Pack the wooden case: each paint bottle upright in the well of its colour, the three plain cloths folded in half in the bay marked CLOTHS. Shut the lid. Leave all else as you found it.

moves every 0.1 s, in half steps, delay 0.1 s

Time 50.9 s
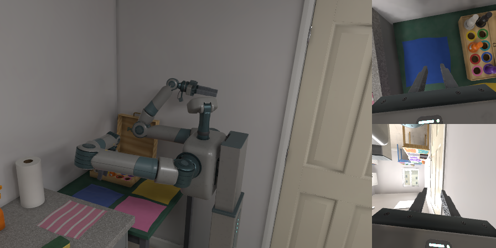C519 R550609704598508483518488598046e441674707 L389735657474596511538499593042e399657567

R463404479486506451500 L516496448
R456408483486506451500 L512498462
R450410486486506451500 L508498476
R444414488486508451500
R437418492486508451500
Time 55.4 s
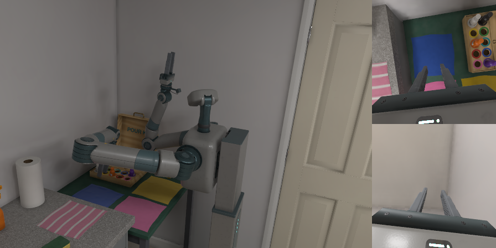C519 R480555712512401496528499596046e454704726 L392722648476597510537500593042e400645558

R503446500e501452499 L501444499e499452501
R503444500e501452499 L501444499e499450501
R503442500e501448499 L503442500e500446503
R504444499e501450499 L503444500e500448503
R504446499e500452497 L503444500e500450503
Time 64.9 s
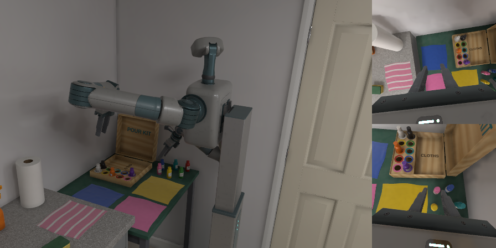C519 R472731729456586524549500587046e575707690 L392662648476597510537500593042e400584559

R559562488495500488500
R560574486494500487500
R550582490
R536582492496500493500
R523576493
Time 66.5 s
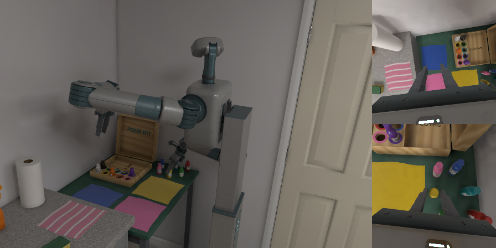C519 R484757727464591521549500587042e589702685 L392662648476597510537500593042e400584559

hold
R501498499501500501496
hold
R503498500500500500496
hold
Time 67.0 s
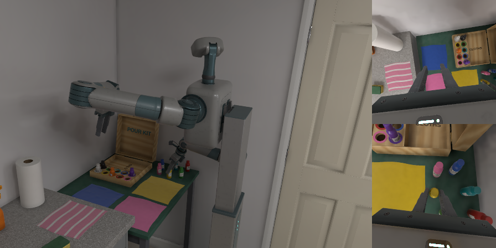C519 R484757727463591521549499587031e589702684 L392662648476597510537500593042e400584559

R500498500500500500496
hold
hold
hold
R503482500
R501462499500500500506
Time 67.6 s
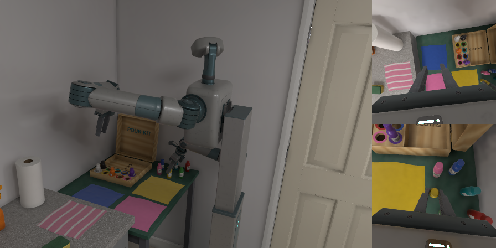C519 R484757727464591521549499587030e589702684 L392662648476597510537500593042e400584559

R496436498
R481418493
R450418483500496500500
R419424473500494500500
R394434466500490500500
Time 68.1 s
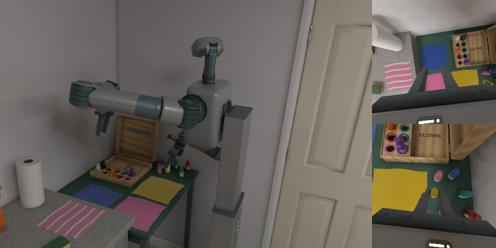C519 R480744725463591521548499588030e585704686 L392662648476597510537500593042e400584559

R382440461499490501500
R375448462499490501500
R372454464499490501500
R368464473501490501500
R365474481500492503500
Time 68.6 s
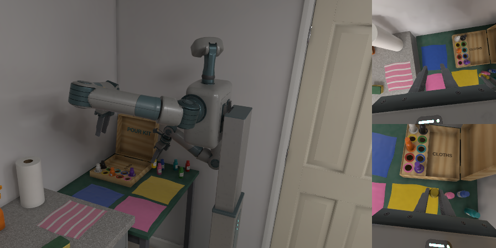C519 R456734718462591518542500591030e558710688 L392662648476597510537500593042e400584559

R363484488500492503500
R360490493499494501500
R361494498500494500500
R360494499500494500500
R360496499501494501500
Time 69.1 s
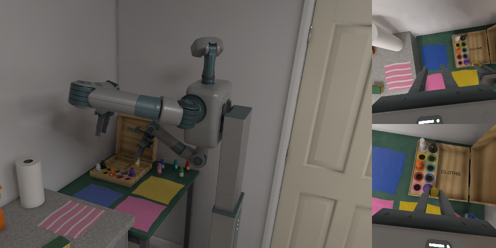C519 R428731716461591516538500593030e531710691 L392662648476597510537500593042e400584558

R361496500500494503500
R363496499500494503500
R363496499
R361496500500494503500
R365500499
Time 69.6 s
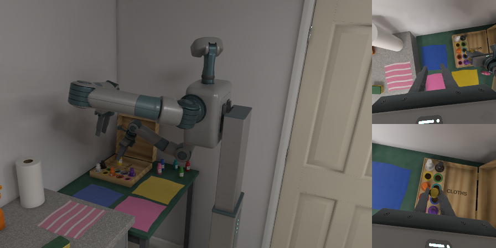C519 R400731716461591515534500594030e507703693 L392662648476597510537500593042e400584558

R382514500
R408532499501496501500
R443550500
R473560500
R493556501
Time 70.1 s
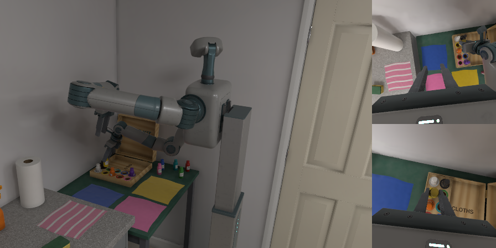C519 R380737715460591514532499595030e490694695 L391662648476597510537500593042e400583558

R503546500
R504528502
L503498500
hold
R503500500
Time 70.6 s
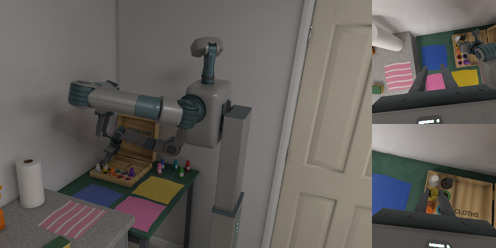C519 R379744715459590514532500595030e491695695 L392662648476597510537500593042e400583558

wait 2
R503500500
R503504497
R503510497
R504512496
R503512497
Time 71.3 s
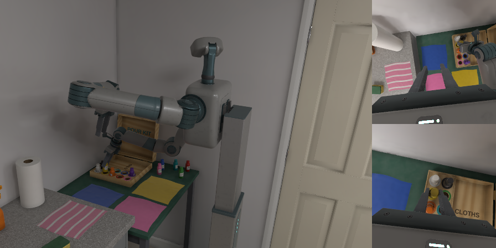C519 R379745715460590514532500595030e491695694 L392662648476597510537500593042e400583558

R503512500
R503512500
R503514500
R503514500
R503514500
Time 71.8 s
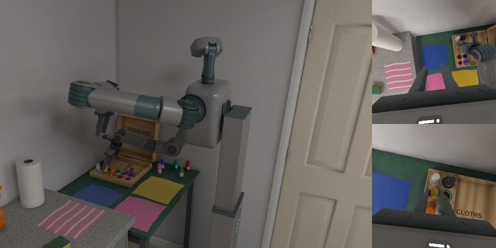C519 R380748715460590514532500595030e491695694 L392662648476597510537500593042e400583558

R503512500
R503512500
R503514500
R503514500
R501514501
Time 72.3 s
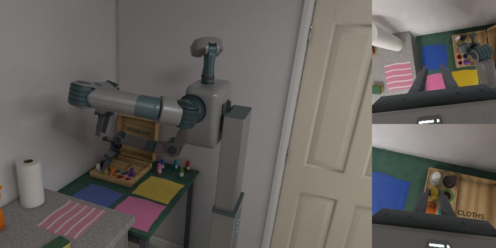C519 R380751715460590514532500595030e492695694 L392662648476597510537500593042e400583558

R501512501
R501512501
R503510500
hold
hold
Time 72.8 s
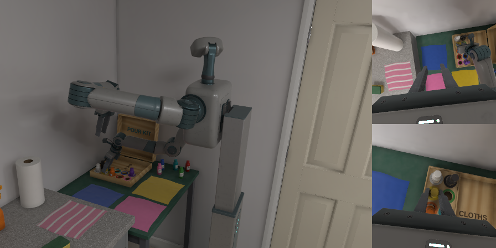C519 R379754715460590514532500595030e492695694 L392662648476597510537500593042e400583558

hold
R503500500500500500512
hold
hold
hold
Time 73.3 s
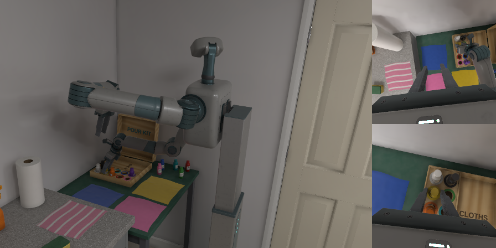C519 R380755715460590514532499595042e492696694 L392662648476597510537500593042e400583558

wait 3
R501478501
R501458501
R503432500
R511420501500502500500
R544426501500508500500
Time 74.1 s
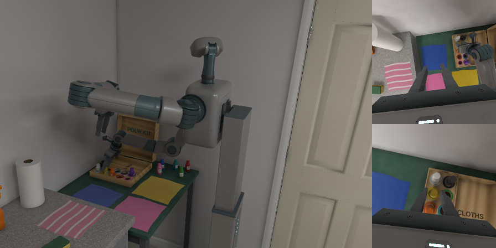C519 R380749715460590514532500595042e491695694 L392662648476597510537500593042e400583558

R582446505500514500500
R614470505499518499500
R634486506499520499500
R641494505499522499500
R644498505500522500500
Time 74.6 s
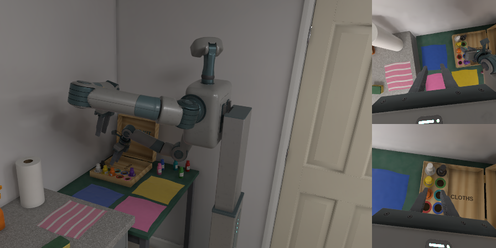C519 R397740716461590517541500591042e502701691 L392662648476597510537500593042e400583558

R644500505500524500500
R646502507500524500500
R646502507500524497500
R646502507500524497500
R646500507500522497500
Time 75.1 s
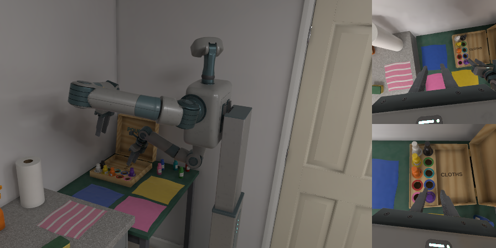C519 R424740717464590523554501584042e524709685 L392662648476597510537500593042e400584558

R644502508500522500500e614510471
R644502511500522500500e615506473
R642502512500522500500e613500474
R641504517501522499500e613494474
R642506521500522497500
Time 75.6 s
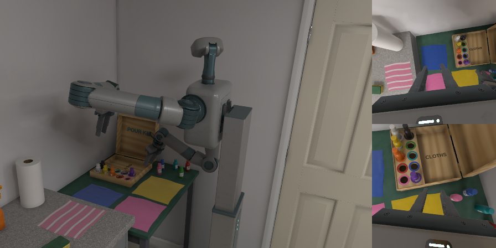C519 R452740719468590528566501575042e548711678 L392662648476597510537500593042e400584558

R642506524500520497500
R640506525500520500500
R640508525500520500500
R640508525500520500500
R640508525500520500500
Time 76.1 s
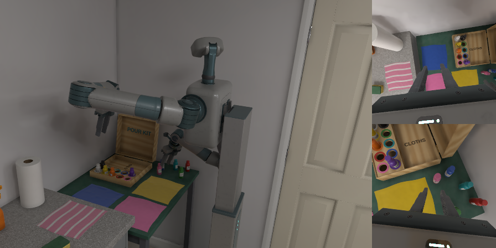C519 R480742724472591532576501565042e571707673 L392662648476597510537500593042e400584558

R635510525500518500500
R616526522501516499500
R590542517501512499500
R557558510
R531564505
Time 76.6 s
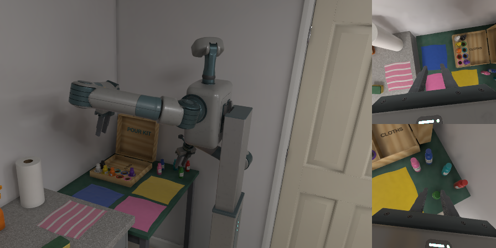C519 R502746728476591535583500556042e593699668 L392662648476597510537500593042e400584558

R513556502e513494499
R506544500
R503528500
hold
hold
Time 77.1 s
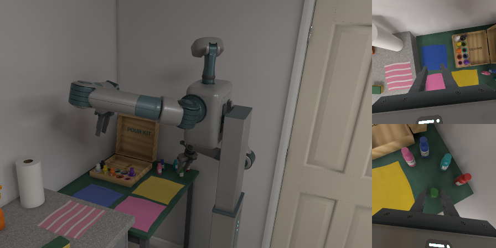C519 R505756729477591535583500555042e597697667 L392662648476597510537500593042e400584558

hold
hold
R501500499500500500496
hold
R501498499500500500496
hold
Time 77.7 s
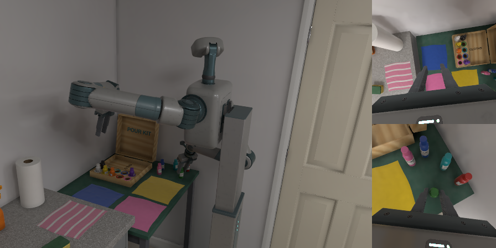C519 R505757728477591535583500555038e597697667 L392662648476597510537500593042e400584558

R503498500500500500496
hold
R501500501500500500496
hold
hold
R501500501500500500506
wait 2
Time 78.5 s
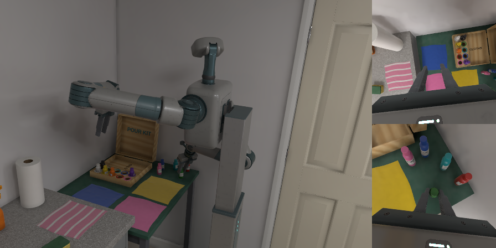C519 R505756728477591535583500555030e597697667 L392662648476597510537500593042e400584558

R500482500
R497464500
R479444495500498500500
R458434492500494500500
R424436484500488500500
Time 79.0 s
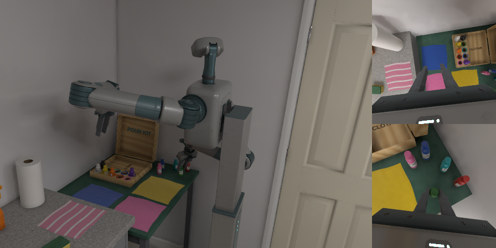C519 R503751728477591535583500556030e596697668 L392662648476597510537500593042e400584558

R398444481500482500500
R377452479500478503500
R370456477500478503500
R370458477500478503500e376540544
R368458475499476501500e370534544
